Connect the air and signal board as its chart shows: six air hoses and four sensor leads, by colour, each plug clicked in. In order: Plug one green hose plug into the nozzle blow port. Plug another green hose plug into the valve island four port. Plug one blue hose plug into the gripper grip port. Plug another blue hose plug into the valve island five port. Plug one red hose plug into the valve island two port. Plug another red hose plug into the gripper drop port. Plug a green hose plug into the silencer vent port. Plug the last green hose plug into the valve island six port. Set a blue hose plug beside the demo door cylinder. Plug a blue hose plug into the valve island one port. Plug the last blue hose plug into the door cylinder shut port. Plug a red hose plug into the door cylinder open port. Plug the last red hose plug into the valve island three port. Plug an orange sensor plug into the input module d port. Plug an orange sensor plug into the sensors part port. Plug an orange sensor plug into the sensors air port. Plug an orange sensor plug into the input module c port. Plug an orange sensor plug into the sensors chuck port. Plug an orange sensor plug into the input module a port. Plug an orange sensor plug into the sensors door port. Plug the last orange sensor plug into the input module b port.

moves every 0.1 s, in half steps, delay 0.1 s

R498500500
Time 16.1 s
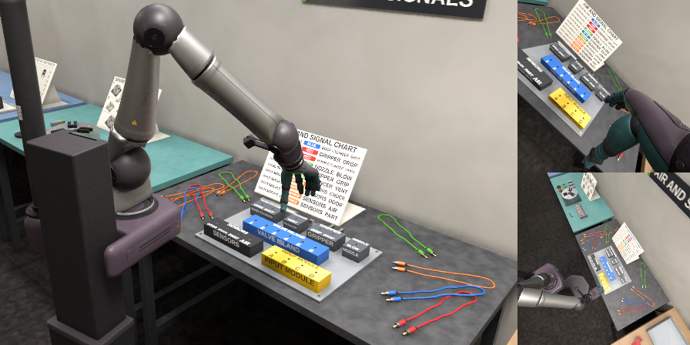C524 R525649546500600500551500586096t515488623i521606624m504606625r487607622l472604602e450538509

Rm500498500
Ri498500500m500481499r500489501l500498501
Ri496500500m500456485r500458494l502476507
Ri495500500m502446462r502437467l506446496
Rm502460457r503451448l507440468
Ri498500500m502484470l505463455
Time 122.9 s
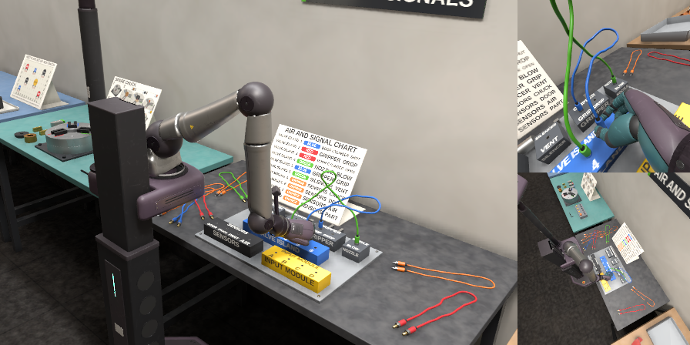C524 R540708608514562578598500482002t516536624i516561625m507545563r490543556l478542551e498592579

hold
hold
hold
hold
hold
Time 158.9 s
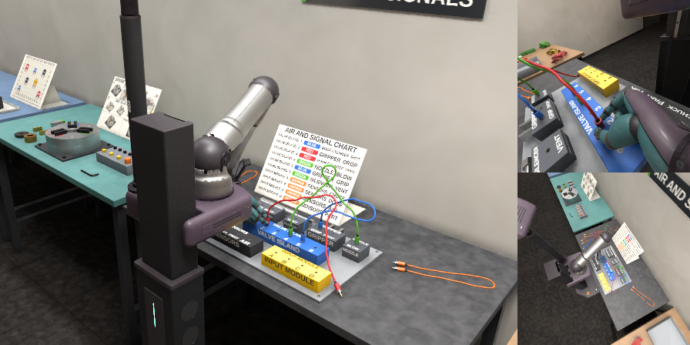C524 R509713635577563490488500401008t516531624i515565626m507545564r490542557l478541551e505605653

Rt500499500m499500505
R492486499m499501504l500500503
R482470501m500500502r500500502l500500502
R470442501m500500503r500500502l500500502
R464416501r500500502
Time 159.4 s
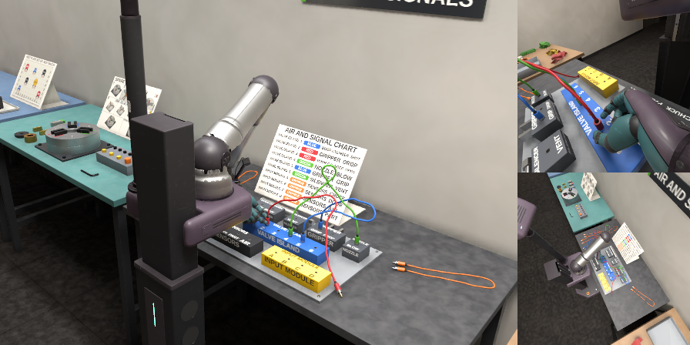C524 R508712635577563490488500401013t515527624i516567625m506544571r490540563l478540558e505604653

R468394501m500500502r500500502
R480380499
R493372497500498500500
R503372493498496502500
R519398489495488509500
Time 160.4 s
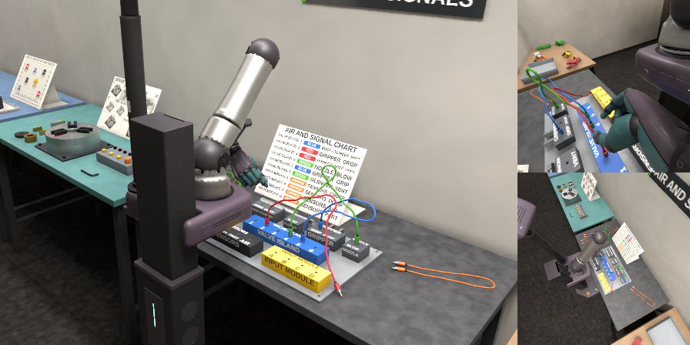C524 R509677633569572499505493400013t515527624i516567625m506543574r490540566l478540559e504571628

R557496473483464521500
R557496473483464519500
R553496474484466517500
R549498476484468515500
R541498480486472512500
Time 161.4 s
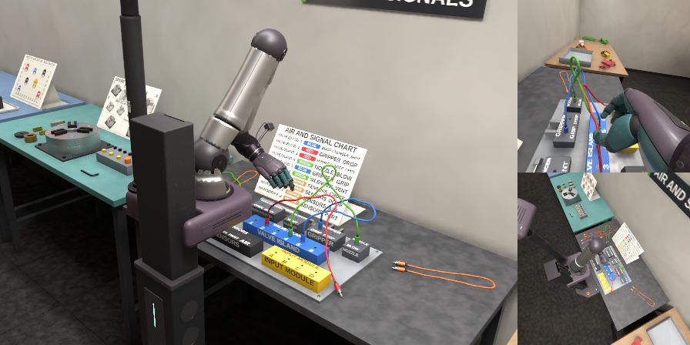C524 R527677626550586508548480415013t515527624i516567625m506543574r490540566l478540559e507562609

hold
hold
hold
B495497500
B486490500
B475481501
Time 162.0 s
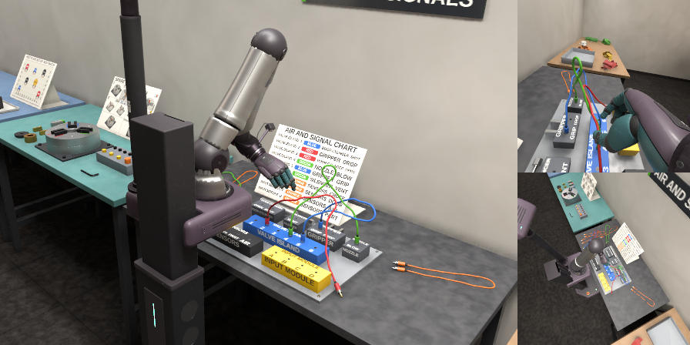C524 R528677625549587508550479416013t515527624i516567625m506543574r490540566l478540559e507562608

B464474501
B456469501
B452466501
B452465501
R502500500 B454467501
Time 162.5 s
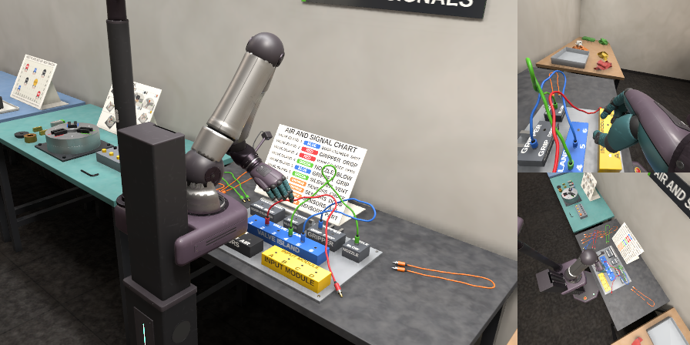C524 R524677600549587508550480416013t515527624i516567625m506543574r490540566l478540559e504562584

B459471501
B466476500
B475482500
B487490500
hold
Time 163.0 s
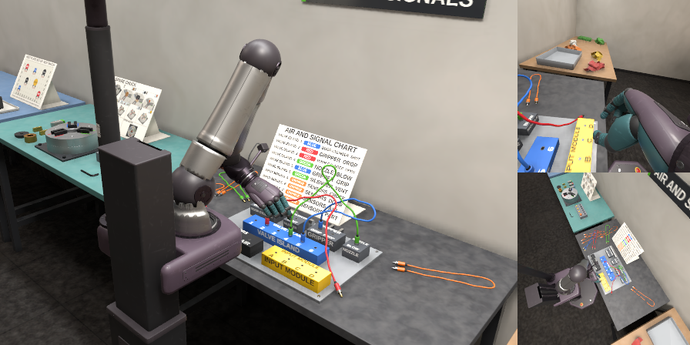C524 R521677575549587508550480416013t515527624i516567625m506543574r490540566l478540559e501562559

hold
hold
hold
hold
hold
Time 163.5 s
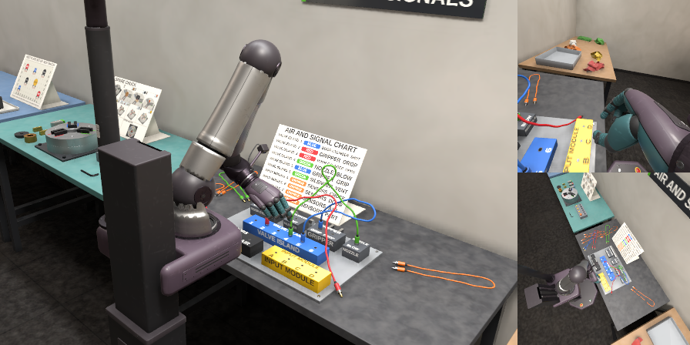C524 R521677575549587508550480416013t515527624i516567625m506543574r490540566l478540559e501562558

hold
hold
R507498495498494502500
R517498489495488505500
R530498483489478508500
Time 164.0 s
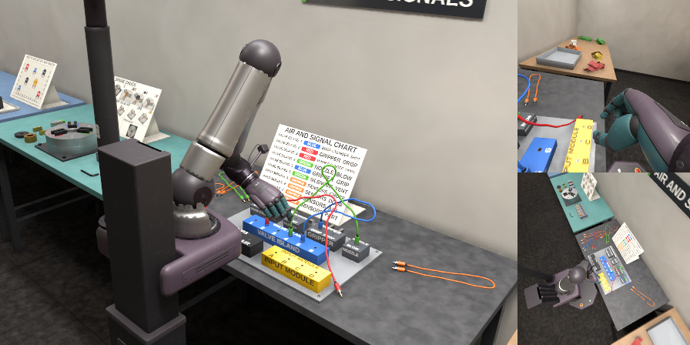C524 R522677574548587509552479417013t515527624i516567625m506543574r490540566l478540559e501562558

R541498480487470510500
R549498478484464513500
R551498476484462513500
R551498476482460513500
R551498474482460513500
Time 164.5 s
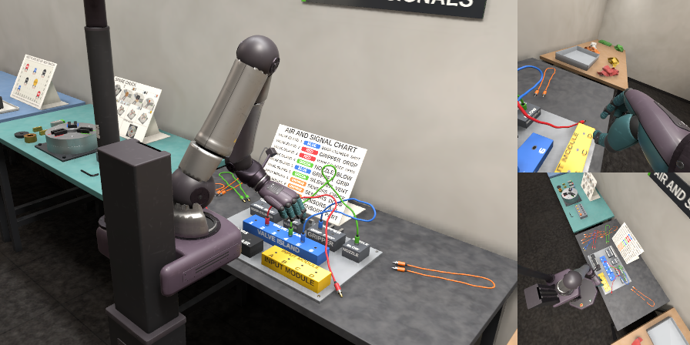C524 R531677571539592509571477433013t515527624i516567625m506543574r490540566l478540559e499558549

R551498476482460515500
R551498476482460515500
R551496478484460513500
R551498478484460513500
R551502478482460513500
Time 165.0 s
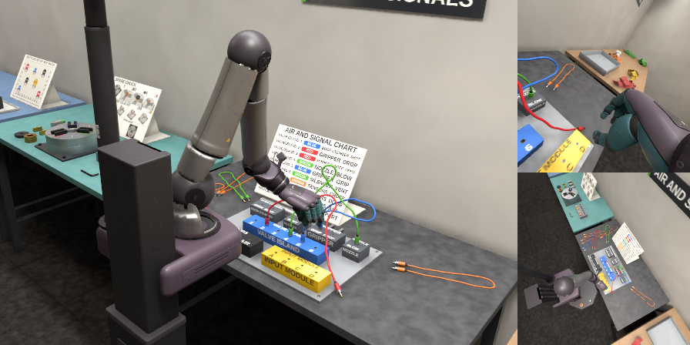C524 R541677566526596506589478460013t515527624i516567625m506543574r490540566l478540559e494554538

R551508478482460513500
R551520476480460513500
R551530476480460513500
R549544478480460513500e556524479
R550552480480462513500e566532480
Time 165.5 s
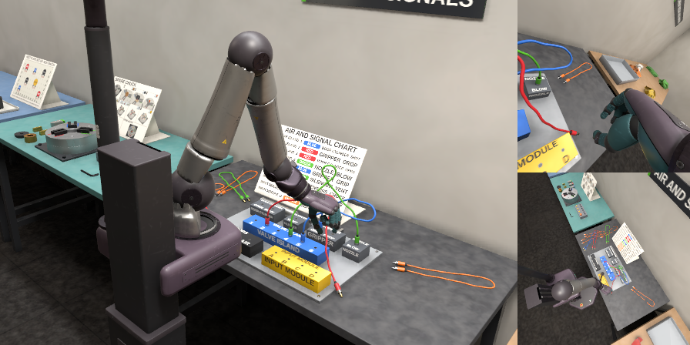C524 R552681561515599498598485491013t515527624i516567625m506543574r490540566l478540559e495553532

R548558481479462511500
R546562483477462510500
R542570483477462510500
R536580486477464510500
R529592490479468507500
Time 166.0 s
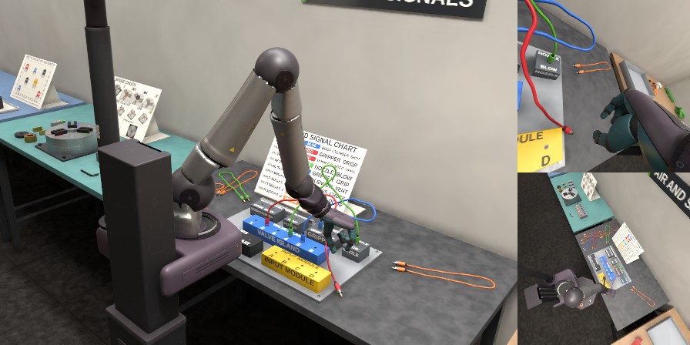C524 R562694557509599485598494521013t515527624i516567625m506543574r490540566l478540559e510561530

R519598493483474505500
R510592497488484502500e583580498
R502578498e568574494
R498560498e551558492
R498542498e534544497
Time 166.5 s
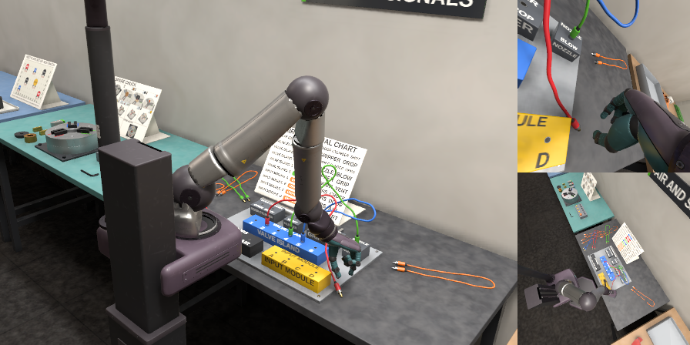C524 R565713556508597477594500535013t515527624i516567625m506543574r490540566l478540559e527577530

R498524500e520526499
Re508512499
hold
R498500498
hold
hold
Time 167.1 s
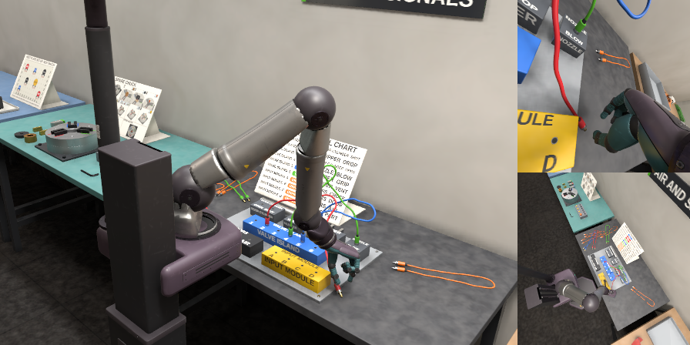C524 R565718556508597477594500535013t515527624i516567625m506543574r490540566l478540559e531583530

R495506507497494507500t500502500
R492514513492488513500t500507499i500494499m500500499r500500499l501500499
R489520522487482522500t500502500i500499500m499500500r500500501l501499500
R486522524482480527500t500507498i500494499m500500499r500500499l500500499
R489520522480480529500t500501500i500501500m500500501r500500501l500500501
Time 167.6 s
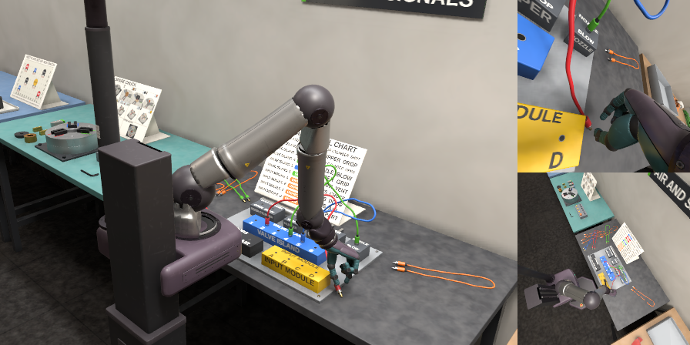C524 R564720558502596472591510541008t516531624i516564625m506543574r490540566l479539559e531583533

R493520519482480527500t500506499i500494499m500500499r500500498l500500499
R496520513487486518500t499495501i499502501m500500501r500500501l500500501
R497522507494490511500
R498520500497496505500r500500501
R500516498
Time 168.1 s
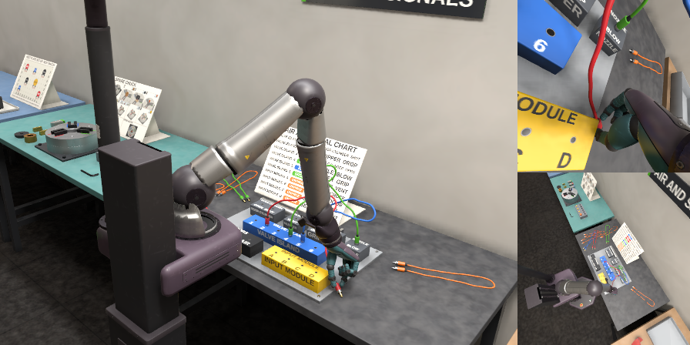C524 R562725561491592462583528549008t515530624i515564625m506543574r490540566l479539559e528583550

hold
hold
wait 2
Rt501505500i501495500
hold
Rt500504500i500495500
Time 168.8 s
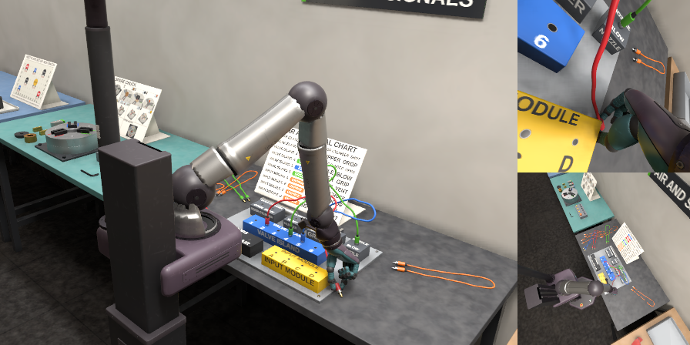C524 R562727561491592462583528549008t515530624i515564625m506543574r490540566l478539560e529585551

Ri500497500
Rt501505498i501494498m500500499r500500499l500500499
Rt501512496i502488495m500500497r500500497l500500497
Rt502517494i503484493l501500497
Ri502486495m500500497r500500497
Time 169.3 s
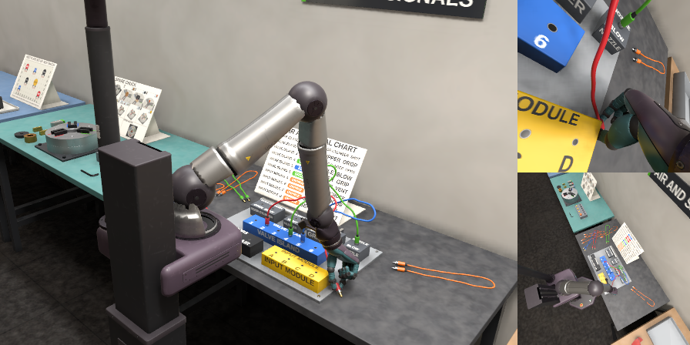C524 R562727561491592462583528549003t515533624i516559625m506543573r490540565l478539558e529585551

Rm500500497r500500497l501501498
Rm500500497l501501498
Rt501515495m500500497r500500497l500500498
Ri502485494m500500497l500500498
Rm500500497r500501497l500500498
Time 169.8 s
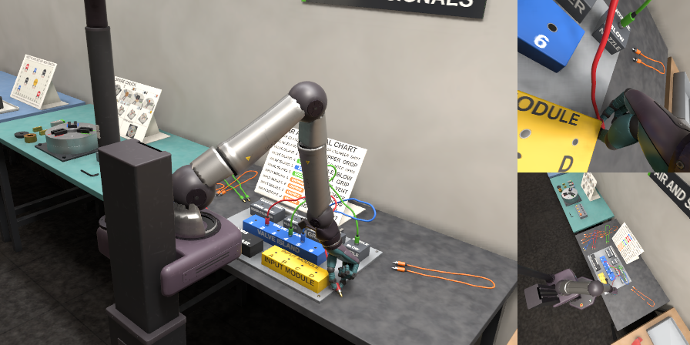C524 R562727561491592462583528549002t515534624i516559625m507544568r490540561l479540555e529585551

hold
R500496498t502518493i503483493m500500497r500501498l500501498
R498480498t503524490i504478490
R498458498i505477490m500501498r500501499
R498426500t503524490i504476489l500501499
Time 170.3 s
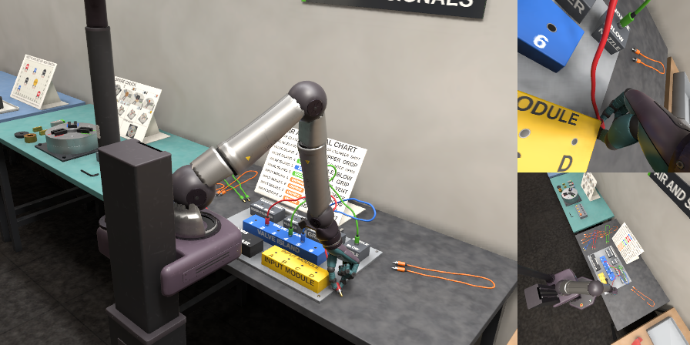C524 R562726560491592462583528549002t515535623i517558625m507544564r490541557l478541552e529584551

R496400503500498500500m500501499r499501499
R495380507502494498500r499501499
R491368509503490495500
R488364514507482493500
R485366519509476491500
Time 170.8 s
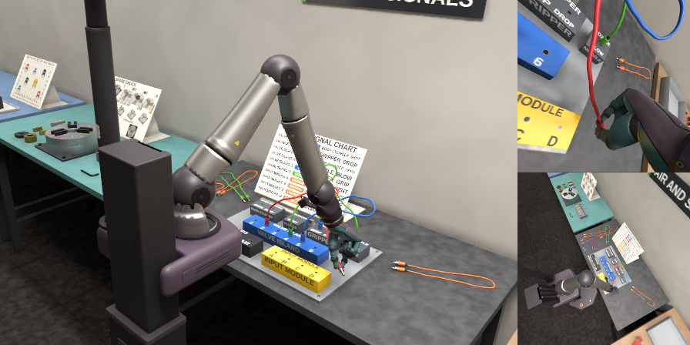C524 R562706561493592462581527551002t515535623i516558625m507545563r490542556l478542551e510569559

R481372521510468488500
R479378523512462488500e402434430
R479382523514460488500
R481386523516460487500
R481390523518460487500
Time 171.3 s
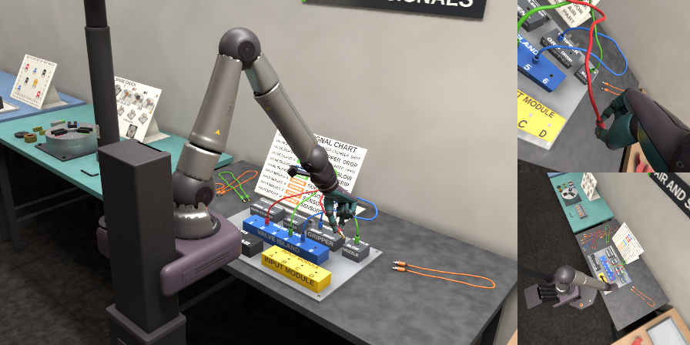C524 R559678567509595470569516571002t515535623i516558625m507545563r490542556l478542551e487553549

R483394521518460487500
R483402521520460487500
R483414521521460489500
R483434523523460490500
R483454523521460493500
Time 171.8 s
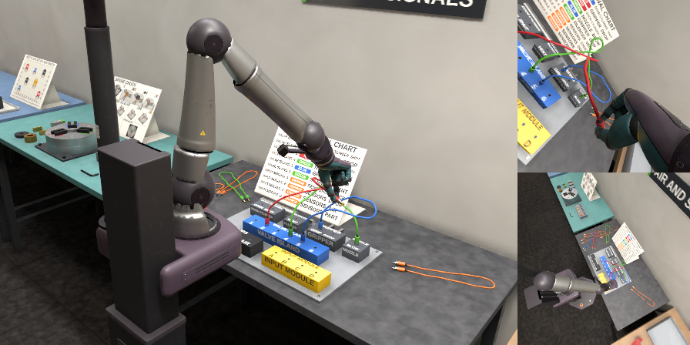C524 R556657572525596488546499589002t515535623i516558625m507545563r490542556l478542551e471547534

R485474522521460493500
R486488524521460493500
R486496524521458495500
R486498524522458497500
R486500524522458497500
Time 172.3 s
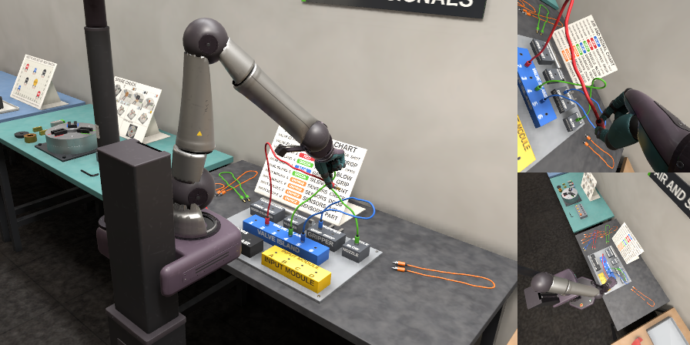C524 R552651579530595511518483597002t515535623i516558625m507545563r490542556l478542551e471547533

R486500524520458499500
R488500524518460499500
R487500522514462502500
R489500520512468502500
R491500518510472500500
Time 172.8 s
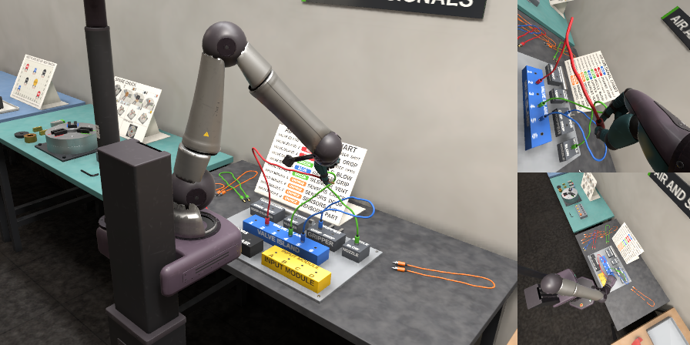C524 R550651585525591532488470595002t516535623i516558625m507545563r490542556l478542551e482549535

R492500513508478501500
R493500509504484501500
hold
hold
hold
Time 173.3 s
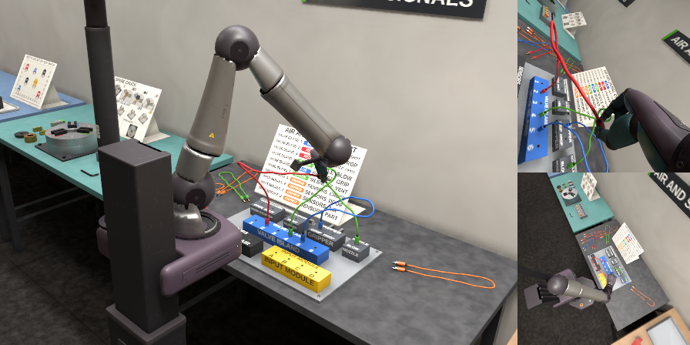C524 R548651589519590540474465590002t516535623i516558625m507545563r490542556l478542551e488551537

hold
hold
B501500500
B508500500
B522500500
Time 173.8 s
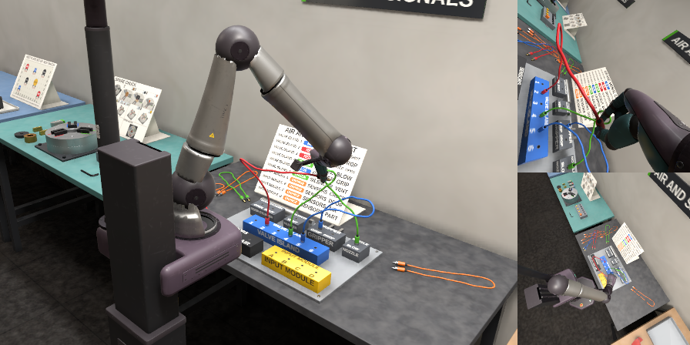C524 R548651589519590540474465590002t516535623i516558625m507545563r490542556l478542551e488551537

B536500500
B548501500
B554501500
B556501500
B552500500
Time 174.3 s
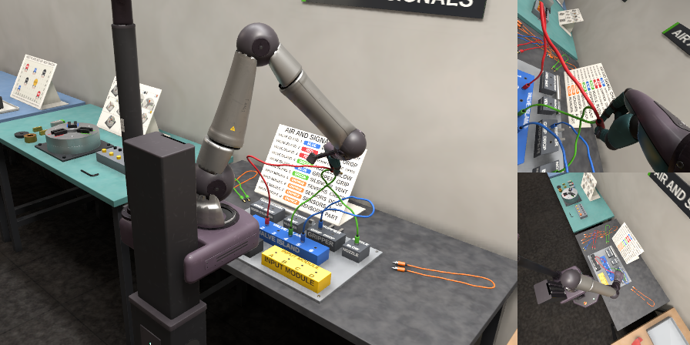C524 R561651604519590540474465590002t516535623i516558625m507545563r490542556l478542551e501551552

B543500500
B531500500
B517500500
hold
hold
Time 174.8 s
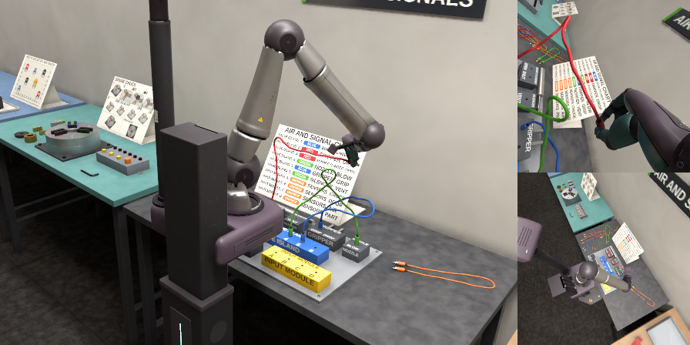C524 R576651619518590540474465590002t516535623i516558625m507545563r490542556l478542551e515551567

hold
hold
Rt501524490
hold
hold
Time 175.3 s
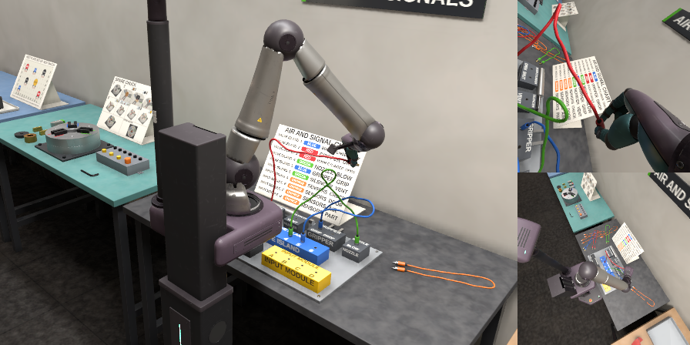C524 R575651619519590540474465590002t516535623i516558625m507545563r490542556l478542551e515551567

hold
hold
R496500503502494500500
R493500509504486501500
R491500518505474503500
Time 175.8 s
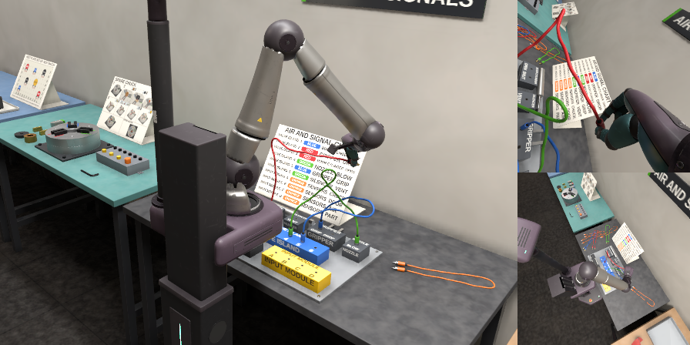C524 R575651619518590540473465590002t515535623i516558625m507545563r490542556l478542551e515551567

R490498526505466505500
R487498534500464512500
R486498541495466521500
R488498538486474528500
R493498533479482532500
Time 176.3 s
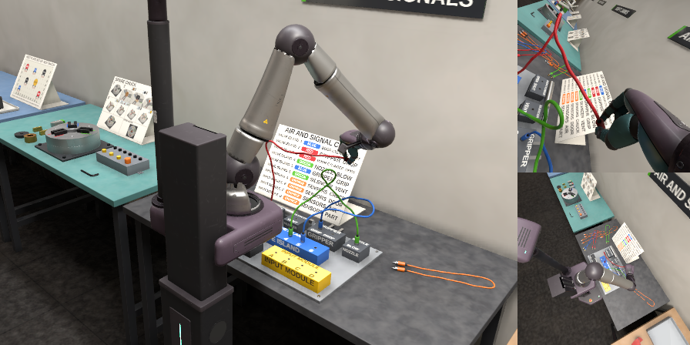C524 R573651625503590544457462582002t515535623i516558625m507545563r490542556l478542551e523555570

R496498525473490533500
R498498516468494531500
R502498510466496529500
R503498506464496528500
R502498502463494526500
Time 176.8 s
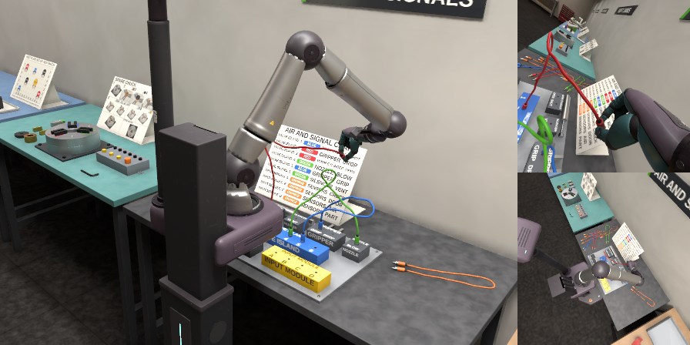C524 R571651630478594525458468585002t515535623i516558625m507545563r490542556l478542551e529559577

R500500500461492526500
R500500498461492524500
R500500500461490524500
R500500500463488524500
R500502498463488526500
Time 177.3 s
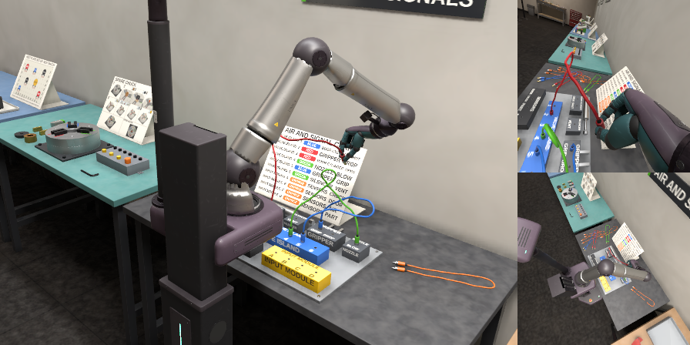C524 R571651629460592497458484589002t515535623i516558625m507545563r490542556l478542551e535564583

R500506498466488527500
R499514496466488529500e541556546
R497540496468488531500
R499572496472490531500
R497604496478492528500
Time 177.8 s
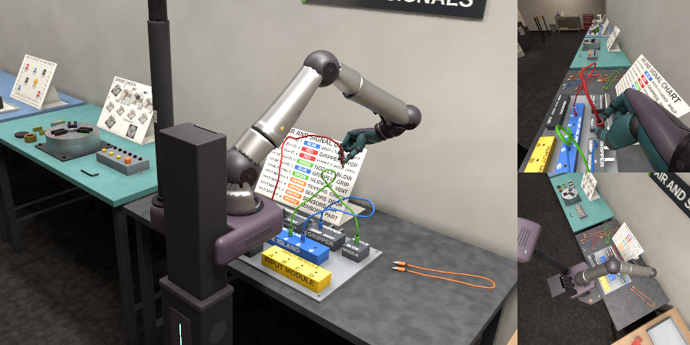C524 R570653628444578471452497588002t515535623i516558625m507545563r490542556l478542551e543574592

R500622498483494523500
R497632496
R498636498495498507500e541594528
R498634498e534592525
R498634498e532592521
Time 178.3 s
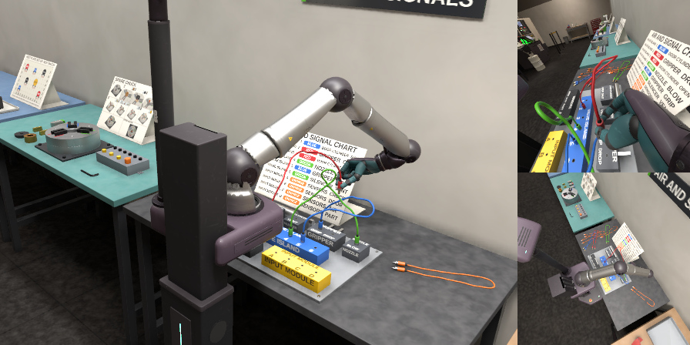C524 R570677627434564460448500586002t515535623i516558625m507545563r490542556l478542551e555594599

R498626498e528588514
R497614496e524582511
R492592487
R486566476
R483538470
